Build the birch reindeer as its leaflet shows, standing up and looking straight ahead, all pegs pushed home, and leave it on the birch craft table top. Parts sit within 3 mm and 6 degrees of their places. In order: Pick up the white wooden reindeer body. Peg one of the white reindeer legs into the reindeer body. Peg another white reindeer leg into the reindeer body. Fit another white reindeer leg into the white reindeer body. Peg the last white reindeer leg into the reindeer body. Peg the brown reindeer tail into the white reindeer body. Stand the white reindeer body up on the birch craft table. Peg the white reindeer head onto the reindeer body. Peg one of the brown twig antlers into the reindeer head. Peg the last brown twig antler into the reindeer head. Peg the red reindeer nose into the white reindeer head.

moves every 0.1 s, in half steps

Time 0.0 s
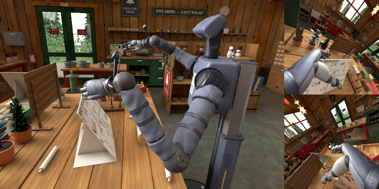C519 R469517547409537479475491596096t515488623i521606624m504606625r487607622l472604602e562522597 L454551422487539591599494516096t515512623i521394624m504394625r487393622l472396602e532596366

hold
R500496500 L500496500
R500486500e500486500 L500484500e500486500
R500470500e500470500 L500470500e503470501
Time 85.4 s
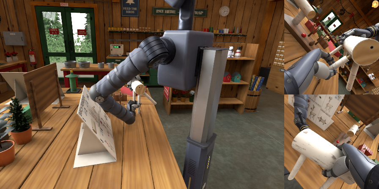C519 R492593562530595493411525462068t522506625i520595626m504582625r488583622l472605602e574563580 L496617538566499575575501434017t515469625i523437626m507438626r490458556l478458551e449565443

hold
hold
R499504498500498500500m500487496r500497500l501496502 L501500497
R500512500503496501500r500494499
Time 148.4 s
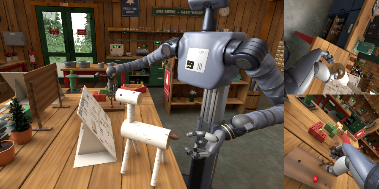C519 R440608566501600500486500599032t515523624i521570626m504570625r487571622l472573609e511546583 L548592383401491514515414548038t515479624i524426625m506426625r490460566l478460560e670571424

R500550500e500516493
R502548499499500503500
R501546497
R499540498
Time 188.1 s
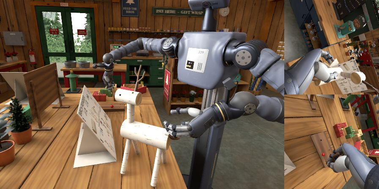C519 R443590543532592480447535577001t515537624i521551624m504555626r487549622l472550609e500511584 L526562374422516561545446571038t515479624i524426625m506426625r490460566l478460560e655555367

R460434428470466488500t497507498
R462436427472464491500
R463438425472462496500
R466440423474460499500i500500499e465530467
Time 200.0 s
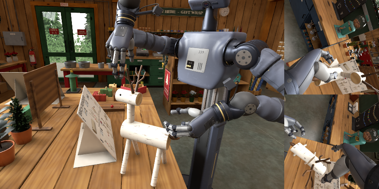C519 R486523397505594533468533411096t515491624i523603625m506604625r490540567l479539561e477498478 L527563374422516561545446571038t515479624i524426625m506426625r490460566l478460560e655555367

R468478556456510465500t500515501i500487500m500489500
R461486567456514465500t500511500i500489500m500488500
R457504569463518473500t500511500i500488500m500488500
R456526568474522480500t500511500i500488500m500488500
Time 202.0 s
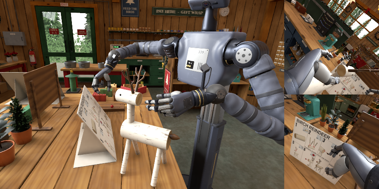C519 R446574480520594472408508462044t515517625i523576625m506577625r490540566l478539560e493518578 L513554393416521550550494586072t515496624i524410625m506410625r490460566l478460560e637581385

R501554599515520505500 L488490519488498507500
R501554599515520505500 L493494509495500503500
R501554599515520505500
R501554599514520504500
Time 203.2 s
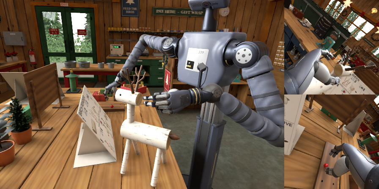C519 R444613548501600498400501509044t515517625i523576625m506577625r490540566l478539560e506506588 L511552396415521548550503587072t515496624i524410625m506410625r490460566l478460560e634584388

R500552523504506502500
R500524507
hold
hold
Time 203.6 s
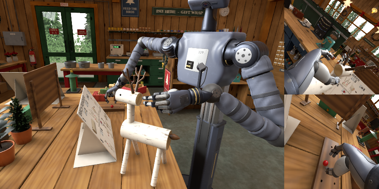C519 R444620552500600500401500512044t515517625i523576625m506577625r490540566l478539560e504510587 L511552396415521548550503587072t515496624i524410625m506410625r490460566l478460560e634584388

L503500501
hold
R499510498t500505500i500496500m500495500
R501528497
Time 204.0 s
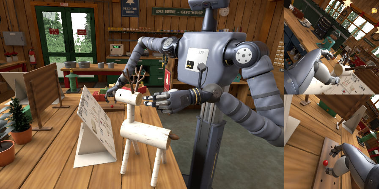C519 R444620552500600500401500512042t515518625i523575625m506576625r490540566l478539560e503510586 L511552396415521548550503587072t515496624i524410625m506410625r490460566l478460560e634584388

R502538499i500496500
R502536499t500504499i500499500l501500499
R500524500t500501500i500499500l501500500
R500510500t500503499m500498500l500500499
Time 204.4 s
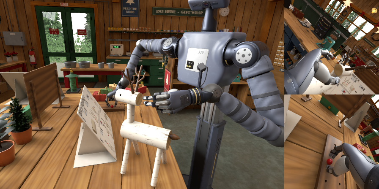C519 R444627551500600500401500512033t515523624i523572625m506572625r490540566l479539560e500515584 L511552396415521548550503587072t515496624i524410625m506410625r490460566l478460560e634584388

Rt500499500m500499500l500499500
hold
Rt500503500i500496500m500496500
hold
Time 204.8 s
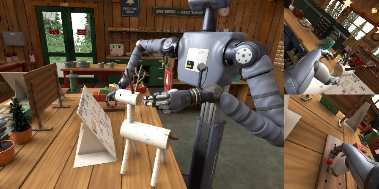C519 R444628551500600500401500512029t515525624i523569625m506569625r490540566l479539560e500515584 L511552396415521548550503587072t515496624i524410625m506410625r490460566l478460560e634584388

Rm500495500
Rt500503500i500497500m500495500l500501500
Ri500497500m500495500
Rt499503500i500497500m500495500
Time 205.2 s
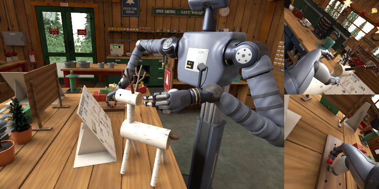C519 R444628551500600500401500512021t516528624i523565625m506562625r490540566l479539560e500515584 L511552396415521548550503587072t515496624i524410625m506410625r490460566l478460560e634584388

Rt499503500i500496500m500495500
Rt500503500m500498500
Rt500498500i500496500m500501500
Ri500496500
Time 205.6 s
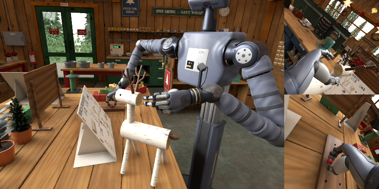C519 R444628551500600500401500512019t515528624i523562625m506561626r490540566l479539560e500515584 L511552396415521548550503587072t515496624i524410625m506410625r490460566l478460560e634584388

Rt500501500i500501500m500499500
Rt500506499i500500499m500496499
Rt501508498i500499499r500500497l500500497
Rt500506499i500499500
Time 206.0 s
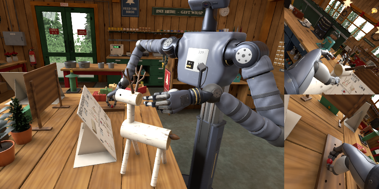C519 R444628551500600500401500512017t515530624i524562625m506561626r490540565l479539559e500515584 L511552396415521548550503587072t515496624i524410625m506410625r490460566l478460560e634584388

Ri500498500m500496498r500500497
Rt500506499i499497499r500500497l501501498
Rt500507498l501501498
Rt500508498m500495498r500500497l501501498
Rr500500497l500500498
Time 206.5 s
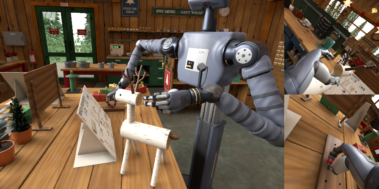C519 R444628551500600500401500512016t515530624i523561625m506560625r491540560l479540555e500515584 L511552396415521548550503587072t515496624i524410625m506410625r490460566l478460560e634584388

Rt501513497i500494499m499493498r499501498l500500498
Rt501520493i499491497m499490495l500500498
Rt502521493i499490497m499489495r500501499l500501498
Rt501521493r500501498
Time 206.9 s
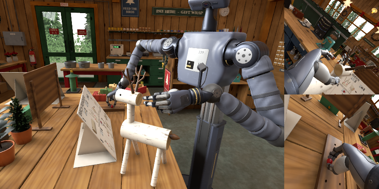C519 R444628551500600500401500512013t515531624i524560625m506559625r490541558l479541552e500515584 L511552396415521548550503587072t515496624i524410625m506410625r490460566l478460560e634584388

R500496500i498490497
R500490500m500490496r500501499
R500480500
R500470500
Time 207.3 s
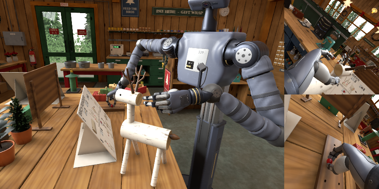C519 R444626551500600500401500512013t515532624i524560625m506559625r490542557l478541551e501513585 L511552396415521548550503587072t515496624i524410625m506410625r490460566l478460560e634584388

R500472500r499501499
R500486500
hold
R499500498499498498500
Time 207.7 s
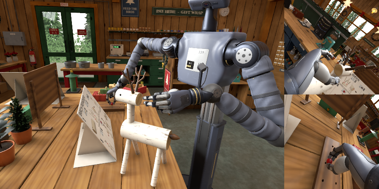C519 R444622551500600500401500512013t515532624i524560625m506559625r490543556l478541551e503511586 L511552396415521548550503587072t515496624i524410625m506410625r490460566l478460560e634584388

hold
R501500502500500500500
hold
R502500499
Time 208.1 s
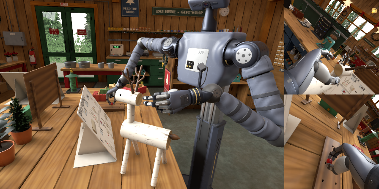C519 R444622551500600500401500511013t515532624i524560625m506559625r490543556l478541551e503511586 L511552396415521548550503587072t515496624i524410625m506410625r490460566l478460560e634584388

R503490489499500498500 L491502505
R503472470496502498500 L475508512
R505458449492502495500 L463510520e460516514
R509454428489504493500 L462510522e456516516
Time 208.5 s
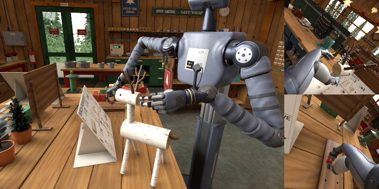C519 R445617545502600497401503512013t515532624i524560625m506559625r490543556l478541551e504509586 L506553399415521548550503587072t515496624i524410625m506410625r490460566l478460560e628586390

R511454412487504489500 L466510520t500496500i500502500m500501500
R512454407486504488500t501522492i498489496m500489495l500500499 L469508518t501490500i499505500m500504500r500500499l500500499
R512454407484502489500t502525490i498487495m499488494 L472506516t500496500i500502500m500502500r500500501l500501500
R511454408484502489500t502528489i497486495m499486494 L474506515t500501500i500501500m500502500r500500501
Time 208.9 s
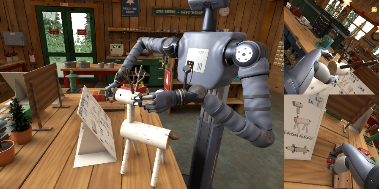C519 R448606525510598486402512514013t515532624i524560625m506559625r490543556l478542551e502510586 L499555403415521548550503587062t515490624i523413625m506412625r490460565l478461559e620590394

R512456410483500487500t502529488i497485494m499486493 L476506514r500500501
R511454408481498483500 L476506514
R511454408480498482500 L480504509
R509456409477496481500t502526490i498487495m500487494 L491502505
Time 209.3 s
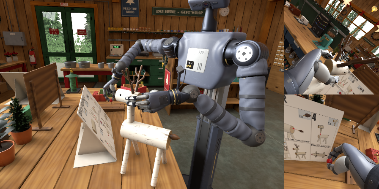C519 R452596504522594473404526511012t515532624i524560625m505559625r490543556l478541551e498515583 L494556406415521548550503587065t515493624i524413625m506413625r490460566l478461560e615591397

R509456409476494479500t503529488i497486494m500486493 Lt500495500i500506500m500505500
R509456409475492477500
R509456409472490477500t502526490i498487495m500488494 Lt500495500i500506500m500505500
R509456409471488475500t502527489i498486495m499487494 Lt500495500i500505500m500505500
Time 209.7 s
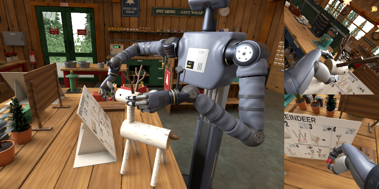C519 R455586483539582458410543499012t515532624i523560625m506559625r490543556l478541551e491521577 L494557406415521548550503587055t515489624i524419625m506418625r490460566l478461560e615591398

R509458409469488474500t503529488i498486494m499486493e466522462 Lt500496500i500505500m500505500
R509458409467486475500i497486494e467522459 Lt500496500i500505500m500505500
R509458409465484476500e467526457 Lt500495500i500502500m500502500
R509460409462482476500e467528452 Lt501483497i499507499m500507498r500500498l501499498
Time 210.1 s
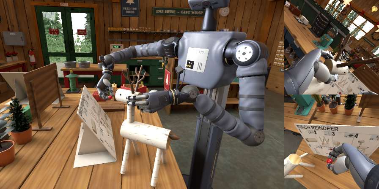C519 R458575462559560446421557477012t515532624i524559625m505559625r490543556l478541551e484526567 L494557406415521548550503587050t515487624i524422625m506421625r490460566l478461560e615591398

R509460409461480477500e469536447 Lt502471494i499512498m500512497r500500497
R510460406459480478500 Lt502469492i498515497m500514496r500500497l501499497
R510462406458478476500 Lt502468492i498517497m500517496r500500497
R510460406456478477500 Li498518497r500500497l500500498
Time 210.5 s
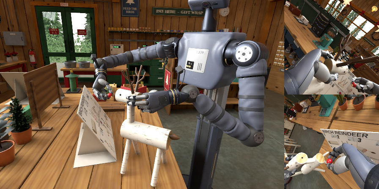C519 R461565441577531443438558448012t515532624i524559625m505559625r490543556l478541551e477536553 L494557406415521548550503587047t515484624i524422625m506422625r490460563l479460557e615592398

R513464409459480478500 Lr500500497l500500498
R518468415463482480500t503526489i497488495m500487494 Li498517497r500500497l500500498
R524476435473486486500t502523491i498489496m501489495
R532488456487494494500t502520493i498490497m501490496 Lr500499497l500499498
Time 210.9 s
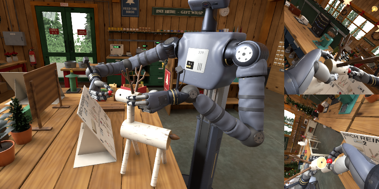C519 R465557424587504450455549425012t515532624i524560625m505559625r490543556l478541551e475548536 L494557406415521548550502587047t515485624i524423625m506422625r490460560l479460554e615592398

R530496476
hold
Lr499499498l500499498
hold
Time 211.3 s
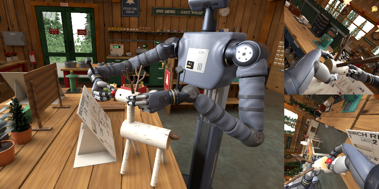C519 R469557421587503451456548424013t515532624i524560625m507560626r490543556l478541551e475549534 L494557406415521548550503587047t515485624i524423625m506422625r490459557l478459552e615592398

R500500500
R503500498499502498500 Lr500498499
R506500499
R506500499499504498500
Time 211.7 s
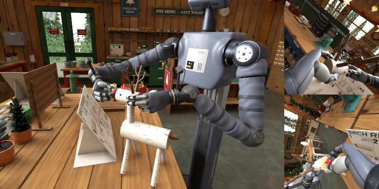C519 R469557420587502450455548425013t515532624i524560625m507560626r490543556l478541551e476549535 L494557406415521548550503587047t515485624i524423625m506422625r490457556l478458551e615592398

R505502497499506498500
R506502499499506498500
hold
hold
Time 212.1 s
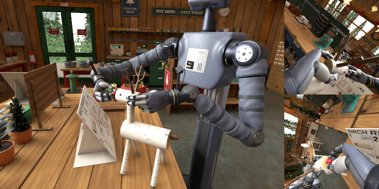C519 R470557420585500447453548426013t515532624i524560625m507560626r490543556l478541551e476550537 L494557406415521548550503587047t515485624i524423625m506422625r490457556l478458551e615592398

hold
R501500497
R502498496
R503500498
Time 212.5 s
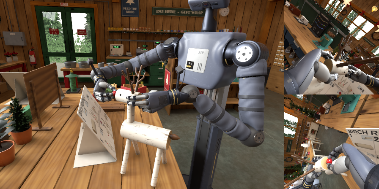C519 R471557419585500447453548426013t515532624i524560625m507560626r490543556l478541551e476550536 L494557406415521548550503587047t515485624i524423625m506422625r490457556l478458551e615592398

R505500497
R509500495
R509500495
R505500497
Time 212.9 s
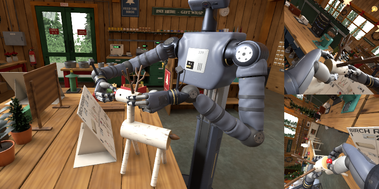C519 R472557419585500447453548426013t515532624i524560625m507560626r490543556l478541551e476550536 L494557406415521548550503587047t515485624i524423625m506422625r490457556l478458551e615592398

hold
hold
R503500498500502500500t504524491i497488495m499487494 Lt503462489i498519496m500518494
R507498496t504527489i497486494m499486493 Lt504457486i498522495m500521493
R510500497t504528488m499485492 L498500501t504456485
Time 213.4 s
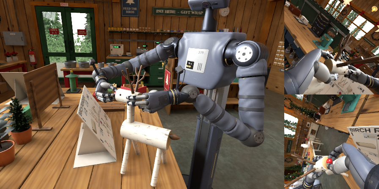C519 R473557418584500446453548426013t515532624i524560625m506559626r490543556l478541551e476550536 L494557406415521548550503587047t515484624i524423625m506422625r490457556l478458551e615592398

R510500494 L495500503i497523495
R514500492t504531486i497485493m499485492 L493500504
R518498492t504534484i497483492m498483491 L490500506
R523500489t505538481i496481491m498481490 L488502507
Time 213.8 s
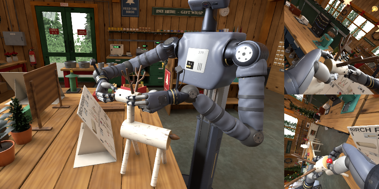C519 R473557418584501445452548427012t515533624i524560624m506559625r490543556l478541551e476550536 L493557406415521548549502587046t515484624i524423625m506422625r490457556l478458551e614592398

R527500487t505538480i496479491m499480489e499498494 L487502510
Rt505539479i497481492e499498494 L487502510
L487502510501502502500
hold
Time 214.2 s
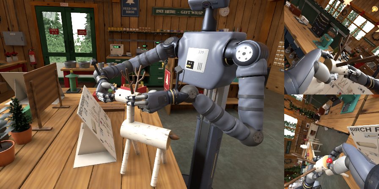C519 R474557417583501445451548427012t516533623i523561625m507560625r490543556l478541551e476549537 L493557406415521548549502587046t515484624i524423625m506423625r490457556l478458551e614591398

L488502512
hold
R518498492 L493500509
R513498495 L497500506
R507498496 L499500503
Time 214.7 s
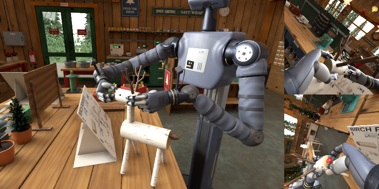C519 R474557418584501445452549427012t516533623i524561625m508560625r490543556l478541551e476549537 L493557406415521548550502587046t515484624i524423625m506423625r490457556l478458551e615591398

R500498500 L503500501
R497500502
R493500504
hold
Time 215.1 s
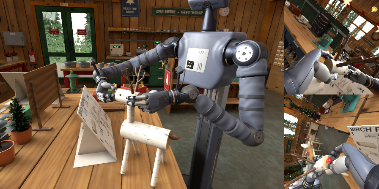C519 R473557418584501446453549426012t516533624i524561625m508560626r490543556l478541551e476549536 L494557406415520548550502587046t515484624i524423626m506423625r490457556l478458551e615591398

R495498503
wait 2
R498498501t502521492i498490497m498489495
Rt500501500i500499500m500499500
R500498500t500499500i500501500m500502500
Rt500497500i500502500m501503500
Ri500503500m501503500
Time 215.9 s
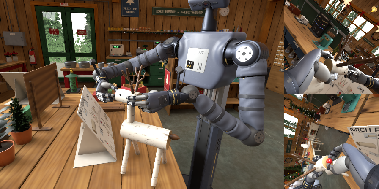C519 R473557418584500446453548427017t516530624i524563625m507562626r490543556l478541551e476549536 L494557406415520548550502587046t515484624i524423626m506423625r490457556l478458551e615591398

Rt500498500
R500500500i500501500
Rt500497500i500501500m500505500r500499501l500499501
Ri500502500m499504499r500499502l501497503
Rr500498506l500499504
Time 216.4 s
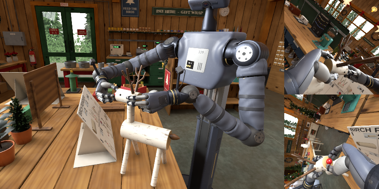C519 R473557418584500446453548426025t516527624i524566625m508567625r490542557l478539552e476550536 L494557406415520548550502587046t515484624i524423626m506423625r490457556l478458551e615591398

Rt499499500r500499504l501499503
Rt499497500i500503500m499503500l501500506
Ri500503500r500500502
Rt500495500i500505500m499504500
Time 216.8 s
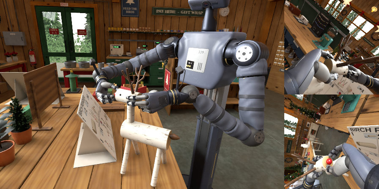C519 R473557418584500446453548426030t515524624i524569625m506570625r490541562l479539558e476550536 L494557406415520548550502587046t515484624i524423626m506423625r490457556l478458551e615591398

Rr500500502
Rm500502500r500500502
Rr500500502
Rr500500502
Rr500500502
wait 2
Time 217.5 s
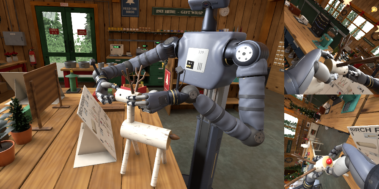C519 R473557418584500446453548426036t515521624i524572625m506572625r490541566l479539559e476550536 L494557406415520548550502587046t515484624i524423626m506423625r490457556l478458551e615591398

R484500509t500498500i500502500m500502500
R470498520t500496500i500504500m500504500
R464496530
R468492537t500498501
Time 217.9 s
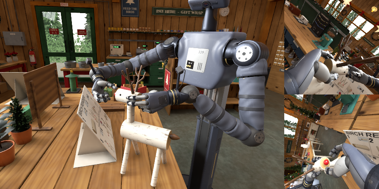C519 R468557422584500446453549427043t515518624i524575625m506576625r490541566l479539559e476549538 L494557406415520548550502587046t515484624i524423626m506423625r490457556l478458551e615591398

R469484546 L503500501502496499500
R470478552e501480534 L502500499502492499500
R472478558e502478536 L502500499502492499500t505456484
R474478555e505480532 L502500499503492501500
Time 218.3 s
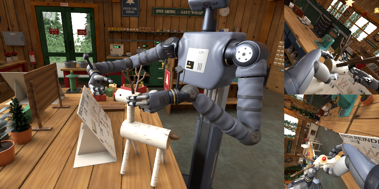C519 R460552435584500446452548427044t515517625i524576625m506576625r490541566l479539559e477545545 L494557405413520545546501589046t515484624i524423626m506422625r490457556l478458551e614593402

R484486532 L502500499503492501500
L502500499502492499500
hold
hold
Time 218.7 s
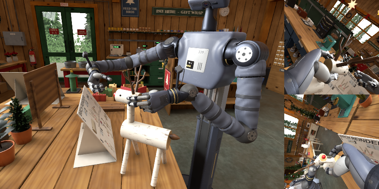C519 R459551437584500446453549427044t515517625i524576625m506576625r490541566l479539559e477544547 L494557405411520541542500591046t515484624i524423626m506422625r490457556l478458551e614594406

R500500500
hold
hold
L501498502500498500500
L499498503
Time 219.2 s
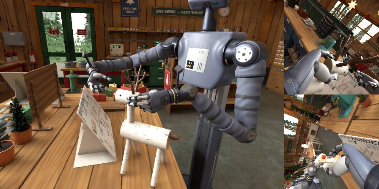C519 R459551437584500446453548426044t515517625i524576625m506576625r490541566l479539559e477544547 L494557405411520540541500591046t515484624i524423626m506422625r490457556l478458551e614594407

L498498501499498498500
L498498501
hold
hold
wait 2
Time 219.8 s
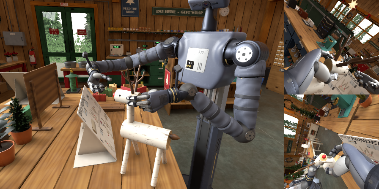C519 R459551437584500446453548426044t515517625i524576625m506576625r490541566l479539559e477544547 L493557406411521540541500591046t515484624i524423626m506422625r490457556l478458551e613594408

Lt504466491i498518496m500517495
Lt501488498i499506499m500506499
Lt500501500i500499500m500499500
Lt500502500i500498500m500498500
Lt500502500i500497500m500497500
hold
Lt500504500i500496500m500496500r500501502l500501501
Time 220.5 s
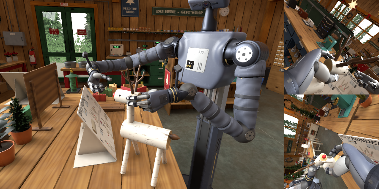C519 R459551437584500446453548426044t515517625i524576625m506576625r490541566l479539559e477544547 L494556406411521540541500591053t515487624i524420626m506419626r490457556l478458551e612594408

Lt500502500i499500500m500498500r500502504l501502503
Lt500503500i499498500m500498500l501502506
Lt500501500m501500500r500501506l500500504
Lt500503500i500496500m500498500l500500502
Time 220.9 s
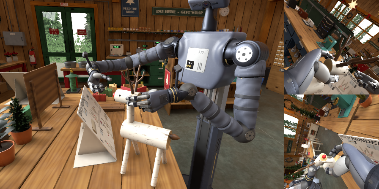C519 R459551437584500446453548426044t515517625i524576625m506576625r490541566l479539559e477544547 L494556406411521540541500591058t515490624i524418626m506416625r490459560l478460556e612594408

Lr500500504l500500502
Lt500501500r500500502
Lr500500502
Lt500503500i500497500m500497500l501500501
Lr500500502l501500501
